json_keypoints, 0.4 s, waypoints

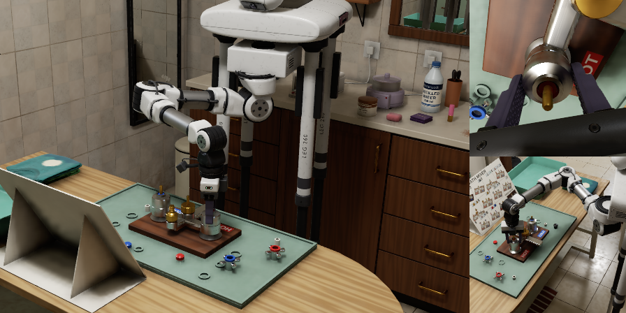R 696 34 96, 0 0 -100, -96 -29 0, 52. Base. Camera 2271 661 935, -88 -31 -36, -35 94 3
{"arm": {"points": [696.3, 34.0, 215.8, 730.9, 44.3, 95.8, 661.6, 23.5, 95.8]}, "base": [0.0, 0.0, 0.000]}

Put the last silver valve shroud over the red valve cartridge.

{"arm": {"points": [696.3, 34.1, 215.8, 737.6, 46.5, 95.8, 654.9, 21.6, 95.9]}, "base": [0.1, 0.0, 0.000]}
